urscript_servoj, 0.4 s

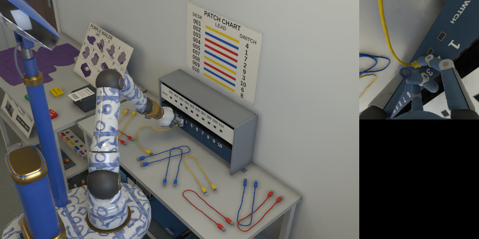R joints -57 38 -17 107 -92 18 125, 559 334 92, 71 8 -70, 69 11 71, 19, tips 0 28 100, 12 -3 140, -12 -3 141. Torso joints 498. Base. Camera -284 -1021 1291, 43 68 -59, 85 -53 0
servoj([-1.0012, 0.6581, -0.2921, 1.8753, -1.6033, 0.3070, 2.1874])
rq_move(221)
set_thumb([0.000, 0.028, 0.100])
set_index([0.012, -0.003, 0.140])
set_middle([-0.012, -0.003, 0.141])
set_torso([0.498])
set_base([0.000, 0.000, 0.0000])

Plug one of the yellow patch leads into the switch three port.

servoj([-1.0319, 0.6967, -0.3362, 1.8619, -1.8086, 0.3293, 2.4102])
rq_move(245)
set_index([-0.005, -0.001, 0.133])
set_middle([0.006, -0.002, 0.133])
set_base([0.000, 0.000, -0.0002])
